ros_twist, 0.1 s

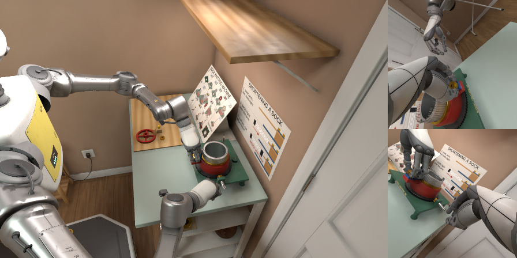R 607 -229 138, 39 16 -91, 84 34 42, 7, tips 17 39 135, 26 62 136, 7 62 135, -10 43 72. L 618 -24 143, 25 0 -97, 1 100 1, 17, tips 17 -38 133, 25 -70 134, 7 -72 134, -11 -44 67. Base. Camera 345 -651 898, 30 69 -66, 93 -37 4

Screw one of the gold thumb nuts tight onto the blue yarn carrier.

right_twist: {linear: {x: 0.000, y: 0.000, z: 0.000}, angular: {x: 0.00, y: 0.00, z: 0.00}}
right_gripper: {position: 0.006}
right_thumb: {thumb_x: 0.000, thumb_y: 0.000, thumb_z: 0.000}
right_index: {index_x: 0.000, index_y: 0.000, index_z: 0.000}
right_middle: {middle_x: 0.000, middle_y: 0.000, middle_z: 0.000}
right_ring: {ring_x: 0.000, ring_y: 0.000, ring_z: 0.000}
left_twist: {linear: {x: 0.005, y: 0.000, z: 0.002}, angular: {x: -0.02, y: 0.01, z: -2.02}}
left_gripper: {position: 0.002}
left_thumb: {thumb_x: 0.001, thumb_y: 0.014, thumb_z: 0.008}
left_index: {index_x: 0.000, index_y: 0.000, index_z: 0.000}
left_middle: {middle_x: 0.000, middle_y: 0.000, middle_z: 0.000}
left_ring: {ring_x: 0.000, ring_y: 0.000, ring_z: 0.000}
cmd_vel: {linear: {x: 0.000, y: 0.000}, angular: {z: 0.00}}
